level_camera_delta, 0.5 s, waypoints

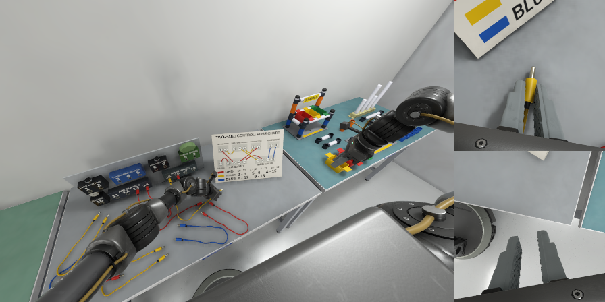R 440 469 392, -19 97 15, 64 0 77, 20. L -47 786 437, 40 84 37, 68 0 -73, 12. Base. Head -21 46. Camera 811, 0 72 70, 100 0 0

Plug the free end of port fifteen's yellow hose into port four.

R500500500 L444431505501480499488 B500500500
